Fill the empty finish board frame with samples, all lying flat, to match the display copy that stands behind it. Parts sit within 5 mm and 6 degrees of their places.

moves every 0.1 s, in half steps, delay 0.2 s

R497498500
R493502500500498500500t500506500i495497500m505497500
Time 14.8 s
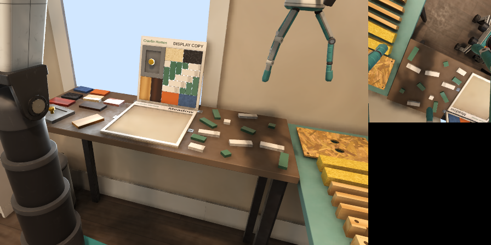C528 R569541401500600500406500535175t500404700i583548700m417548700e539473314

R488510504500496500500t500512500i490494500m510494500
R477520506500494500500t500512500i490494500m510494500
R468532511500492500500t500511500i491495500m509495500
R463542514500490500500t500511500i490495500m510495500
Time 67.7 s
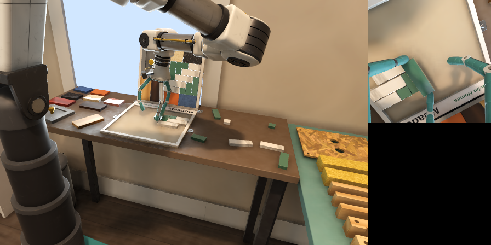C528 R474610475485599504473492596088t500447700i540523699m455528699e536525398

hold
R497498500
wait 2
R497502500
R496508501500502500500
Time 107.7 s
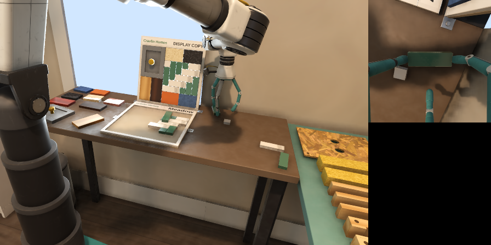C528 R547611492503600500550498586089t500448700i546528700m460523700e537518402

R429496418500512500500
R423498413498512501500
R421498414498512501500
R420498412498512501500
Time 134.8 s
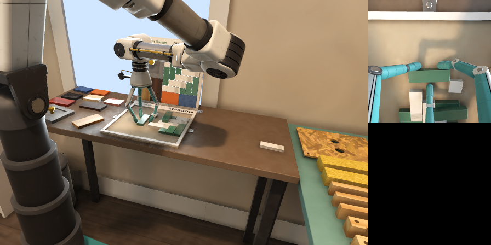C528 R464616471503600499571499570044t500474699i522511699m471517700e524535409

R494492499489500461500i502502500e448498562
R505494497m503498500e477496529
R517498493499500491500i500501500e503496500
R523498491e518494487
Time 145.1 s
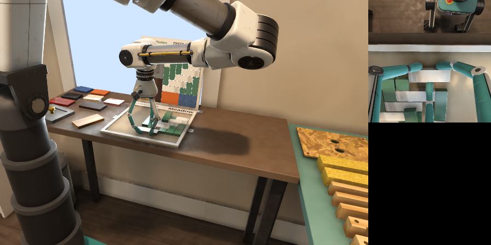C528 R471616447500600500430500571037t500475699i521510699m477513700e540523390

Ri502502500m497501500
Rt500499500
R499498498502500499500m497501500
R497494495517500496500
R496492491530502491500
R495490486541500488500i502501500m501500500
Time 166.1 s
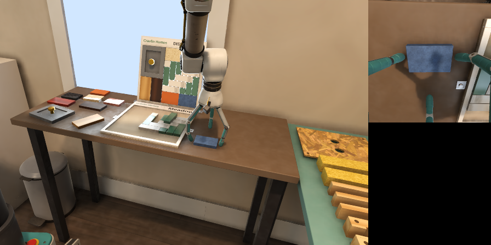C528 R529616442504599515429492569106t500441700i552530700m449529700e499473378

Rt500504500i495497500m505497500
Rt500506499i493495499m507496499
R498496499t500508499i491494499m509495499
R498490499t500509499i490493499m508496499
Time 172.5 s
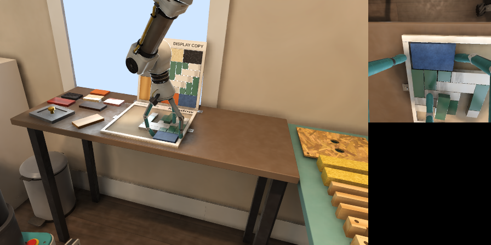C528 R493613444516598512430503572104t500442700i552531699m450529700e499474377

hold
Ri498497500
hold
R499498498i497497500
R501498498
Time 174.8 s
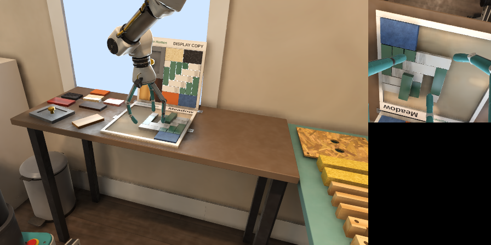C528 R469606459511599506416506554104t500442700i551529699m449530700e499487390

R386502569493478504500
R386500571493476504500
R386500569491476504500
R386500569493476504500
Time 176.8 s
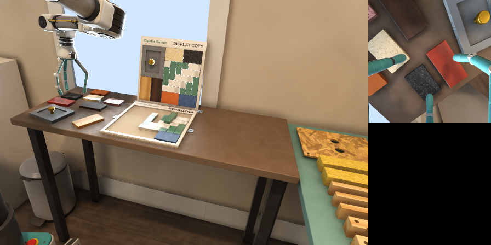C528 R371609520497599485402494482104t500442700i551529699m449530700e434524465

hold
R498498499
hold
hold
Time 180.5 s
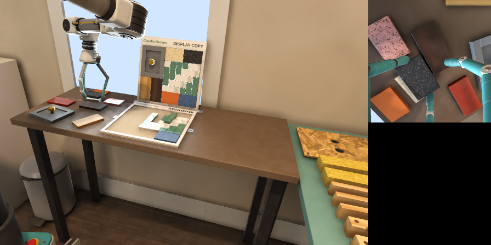C528 R404609511495599485403492476084t500449699i534520699m454528700e464519449

R616496462t500505500i503502500m506492499
R616496462t500506500
R616496462t500508500i499499500m508490499
R614496462t500509499i497498499m509490499
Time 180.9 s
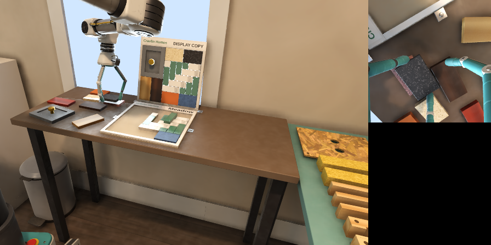C528 R426609504495599484403492476086t500448699i536521699m454528700e477514438

R616496462
R616496462
R616496462t500507500i501500501
R616496462t500506500i503502501m507491499
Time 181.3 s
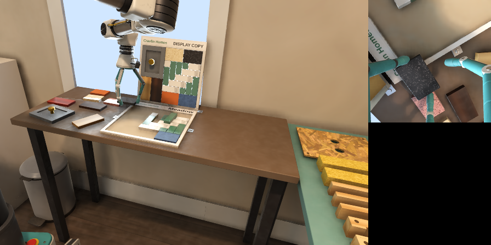C528 R447609497495599484403492476083t500449699i534520698m454528700e485510426

R616494462t500505500i504502501m505492500
R616496462t500506500i502501500m506492500
R616496462t500508499i498499499m508490499
R613496464m510490499
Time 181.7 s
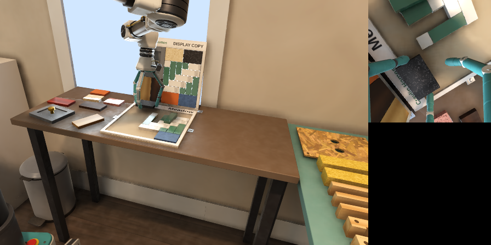C528 R469609491495599484403492476086t500448699i537521699m454528700e491505416

R605496466
R587496469t500508500
R572496475
R549498481
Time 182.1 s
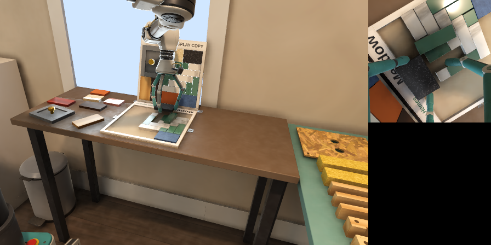C528 R489610484495599484403492476084t500449699i535520698m454528700e494501410

R534502487t500507500i500500501m508490499e501492498
R516502492
hold
hold
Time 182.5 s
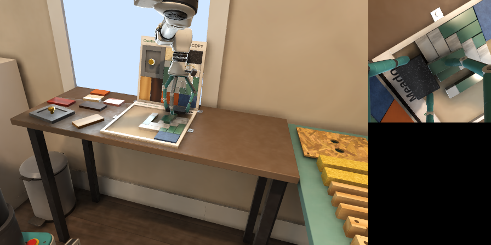C528 R498610481495599484403492476084t500449699i535520699m454528700e495499409

hold
hold
hold
hold
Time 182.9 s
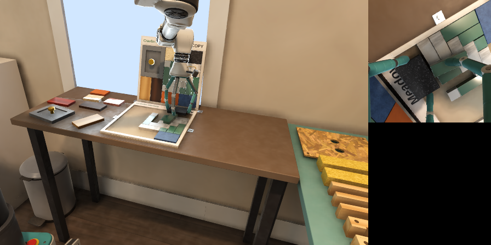C528 R499610481496599484403492476084t500449699i535520699m454528700e495499409

R496494499
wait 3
R497502497
R499506496
R499510496
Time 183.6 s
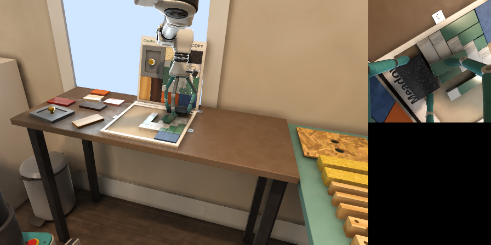C528 R499610482496599484403492476084t500449699i535520699m454528700e495499409

R499508496
R497504495
R496502491
R496504493
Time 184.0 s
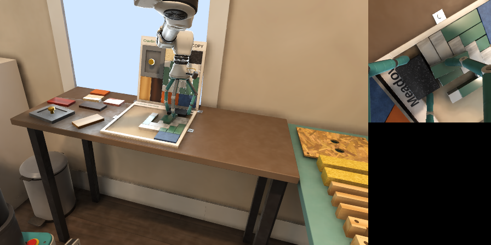C528 R499612481496599484403492476084t500449699i535520699m454528700e495500409

R496510493
R497514495
R497518497t500507500m507493500
Rt500502500i500500501m503498500
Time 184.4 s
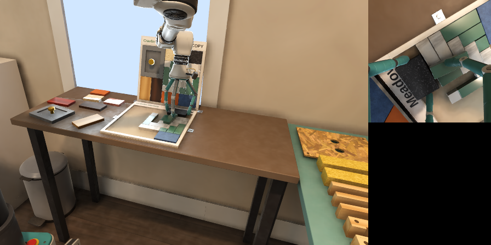C528 R499613481496599484403492476084t500448700i534519697m453527699e494500409

Rt500499500m500501500
Ri501501502m499500500
Rt500498500i502501502m498500500
Rt500497500i503502502m497501500
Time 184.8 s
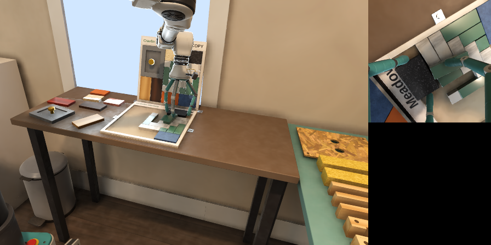C528 R499613481495598483403491476086t500447700i535520696m452528700e494501410

Rt500494500i508505503m495502500
Ri515510504m495503500
Rt500499500i520512504m498501500
Ri522513504m501499500
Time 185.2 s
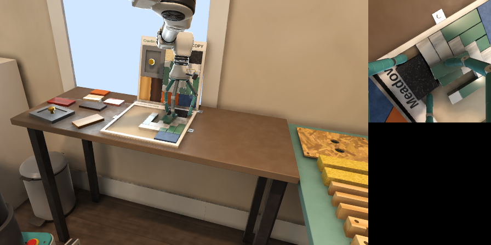C528 R499613481495598483403491476095t500441700i536521696m447530700e494501411

R496512491503498497500i519511503m503498500
R493502489500500485500i511507502
R491492490497500474500i505503501m502499500
R497490490498500478500i499500501
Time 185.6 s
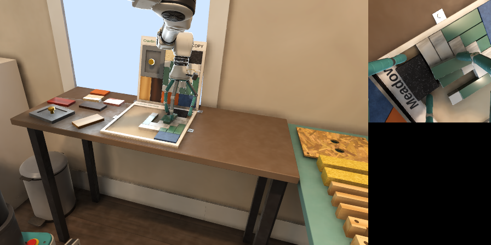C528 R499614481497598482403493476111t500442700i560535700m449529700e494501411

R506492492501500487500i495497500
R516494492i491494500
R518498491i491494499
R517498494m501499500
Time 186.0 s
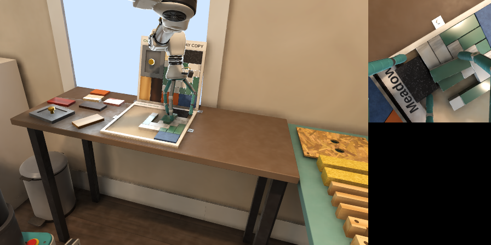C528 R500613479507598481403502476108t500443700i556533700m449529700e494501410

R513498493m502499500
hold
hold
hold
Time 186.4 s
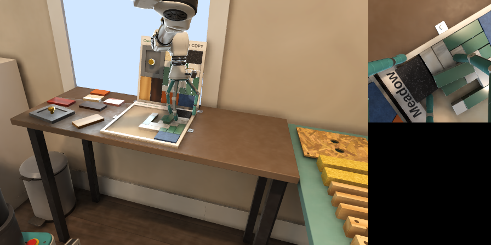C528 R503613479507598481403503476103t500443700i550529700m450529700e495500409

hold
hold
Rm502498500
R499498498
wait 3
R497488497
R495480497
R496470499m501498499
R496466501t500503500i498499500m500499500
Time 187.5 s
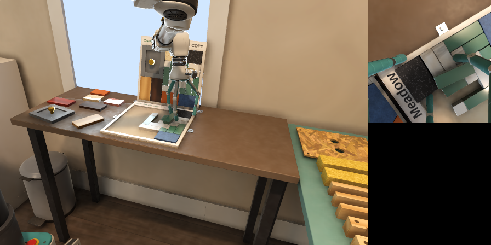C528 R503612478507598481403503476103t500443700i550529700m450529700e495500408

R499472504501500502500t500508500i493496500
R500484508499500504500t500512500i490494500m499501500
R504492514500500506500t500512500i490494500
R505498517t500512500i490494500
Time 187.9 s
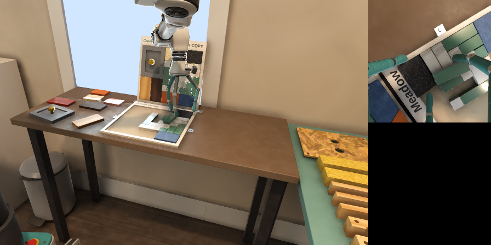C528 R503608479507598481403502476095t500448700i546526700m450528699e495499408

R505498517499500504500t500512500i490494500
R505498517499500504500t500512500i489494500
R505498519500500506500t500505500i490494500
R506498521t500505500i495498500
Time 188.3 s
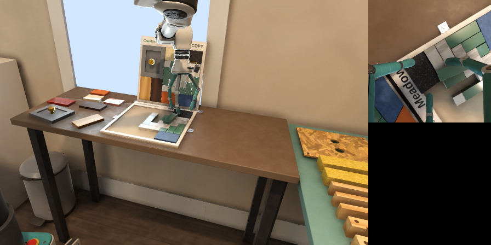C528 R504608482503598481403498476075t500464700i533519700m450528699e494500411

R506498521499500504500t500502499m503499500
R506498521499500504500t500507498i495497498m509495500
R505498519500500506500t500501500i499499500m502499500
R506498517m504497500
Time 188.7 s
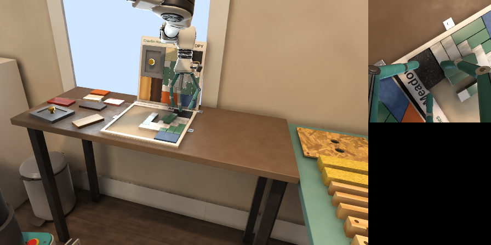C528 R505608486500598480403495476064t500471699i526516700m452528699e492503416

R506500515501500504500m507496500
R503502512501500504500m511494500
R500502508501500504500m511494500
R499502504m510494500
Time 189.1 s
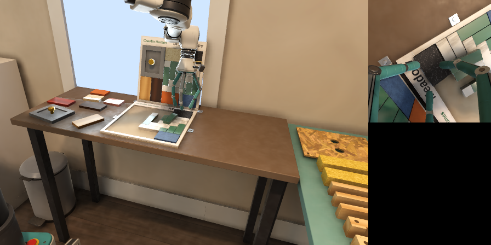C528 R507608490496598480403492476057t500471699i525515700m460523699e490504419

R500498500501500502500m510494500
Rt500504499i495497499m503498500
R498496499t500501500i499500500m501500500
Ri499500500m501500500
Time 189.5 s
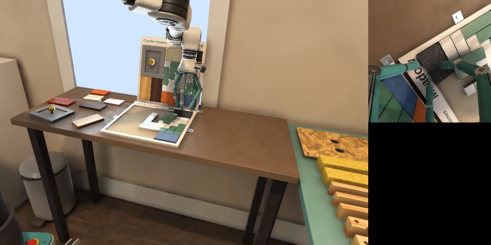C528 R507609491494598480403490476047t500471699i525515700m473516699e489505421

Rt500498500i502501500m503498500
R498498499m503498500
R497508497t500499500
R497518497i501500500
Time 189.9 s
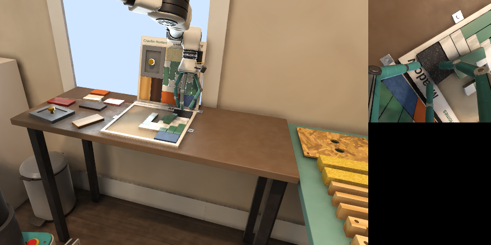C528 R507609491494598480403490476044t500472699i524514699m474515699e489505421

R497522497
R497516497
R496508493
R496500491
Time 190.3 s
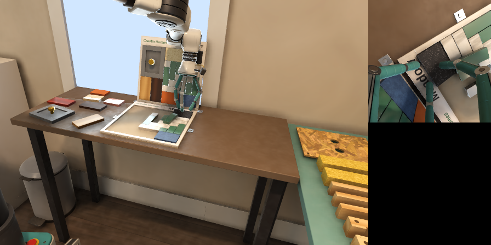C528 R507613491494598480403489476044t500471699i525514699m475514699e488507422

R495498489
R495496489
hold
hold
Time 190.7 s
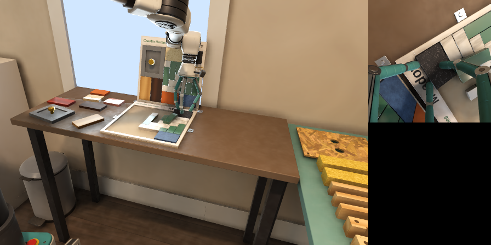C528 R506613490494598480403490476044t500471699i525514699m475514699e489507420

hold
R498490499
R498480501
R496472499502498501500
R490470492505494503500t500497500i503502500m497502500
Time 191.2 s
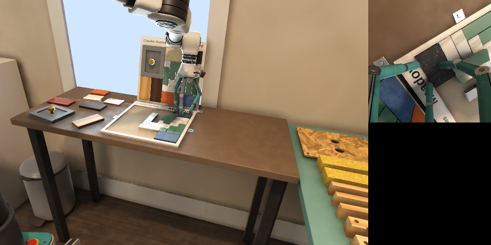C528 R506613490494598480403490476044t500471699i525514699m475514699e489506420

R475476484508484508500t500496500i504502500
R458486472514476513500m497502500
R436492461519472516500
R417494451521470517500
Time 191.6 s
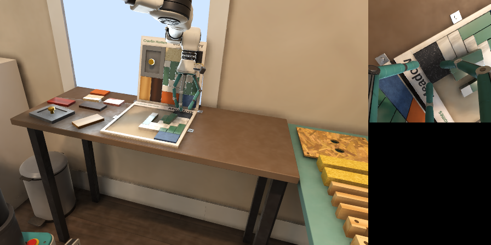C528 R504609489493598483405488470051t500468699i528516699m473516699e493502414

R408494448523468517500
R406496448523468517500
R418500453523468517500
R432504460522468515500
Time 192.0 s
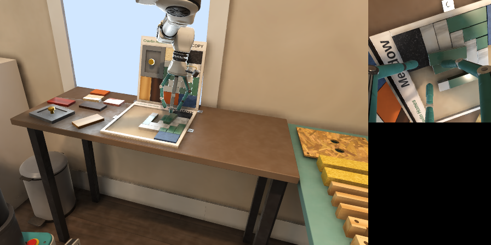C528 R489608481485599494415485450053t500467699i528516699m472516699e497495400

R453506469522472513500
R467508478517478510500
R482504488512488505500
R490502494505494503500
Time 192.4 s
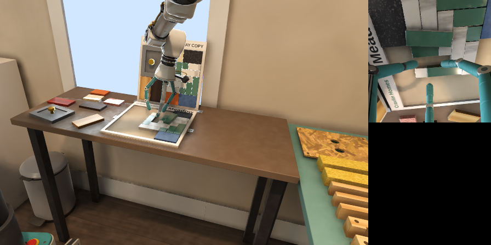C528 R477609475477597505427486433053t500467699i528516699m472516699e499489393

hold
hold
hold
R498508499
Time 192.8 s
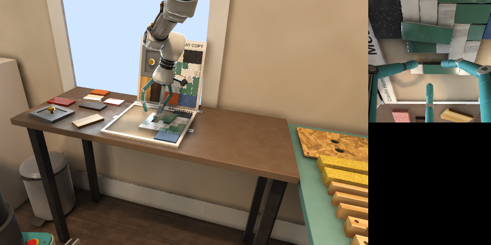C528 R476610475475597507430487430053t500467699i528516699m472516699e499489392

R498518499
R498522499
R498518501
R494510500
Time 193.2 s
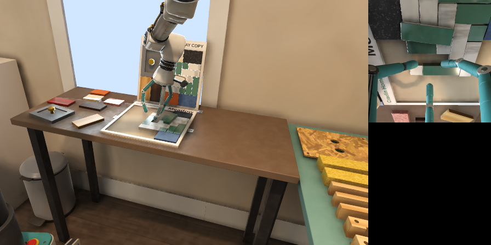C528 R476612475475597507430487430053t500467699i528516699m472516699e499490393

R492502500
R489498499
R490498501
hold
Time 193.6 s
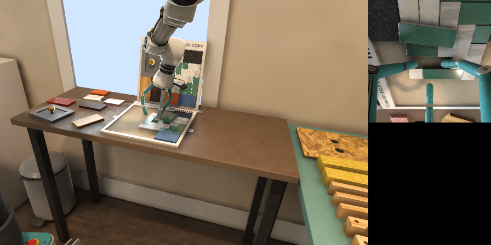C528 R475615475475597507430487430053t500467699i528516699m472516699e499491394

hold
hold
R495496497
hold
R496498499
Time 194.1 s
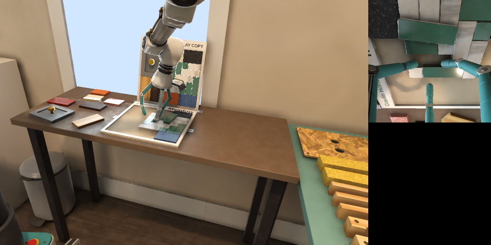C528 R474615475475597507430487430053t500467699i529516699m472516699e499492394

hold
hold
hold
R499488496
R501480496
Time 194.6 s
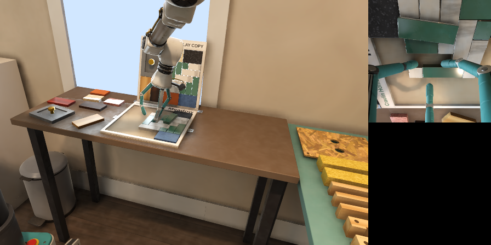C528 R474615475475597507430487430053t500467699i529516699m472516699e498492395

R503470497
R501464498499502498500t500497500i502502500m497502500
R502460499498504494500t500491500i507505500m492505500
R506462498496504493500t500486500i512507500m488507500
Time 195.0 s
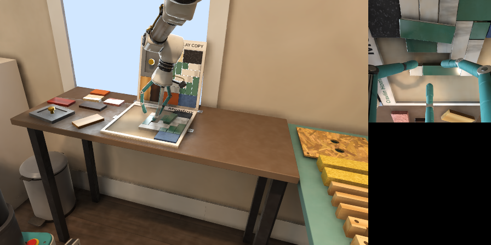C528 R474611475476597507430487430054t500467699i529516699m471517699e499489393

R514474496496504491500t500484500i515509500m486508500
R517488495496506491500t500483500i515509500m485509500
R519496495497506490500i511506500m489506500
R521500494497506490500
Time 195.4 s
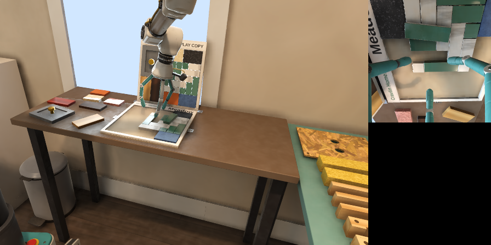C528 R477606475481598505427489432091t500447699i545526699m455526700e499488392

R521500494497506488500i502501500
R523500494495506489500
R521500494495508489500
R519500495497508490500
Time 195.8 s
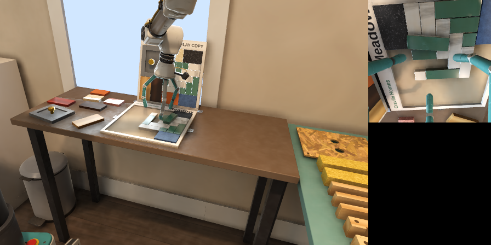C528 R482606474487599504424493435104t500442699i551529699m449529699e499488392

R515498496497506490500
R511494495497506490500
R508494498497504490500
R503494497498504492500
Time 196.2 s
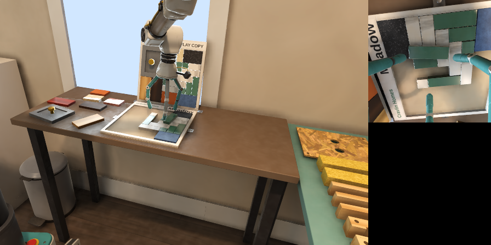C528 R486607473493600502421496439104t500442699i551529699m449529699e499488392

R501496498
hold
hold
hold
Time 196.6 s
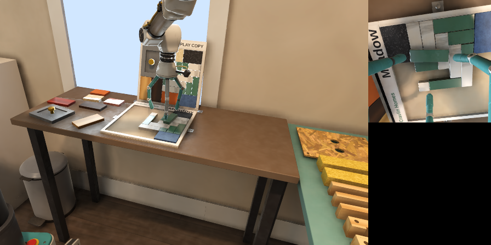C528 R487606473497600501420498440104t500442699i551529699m449529699e499488392

R498508499
R498520499499498498500
R498526499
R498524499
R497518497
R497512497
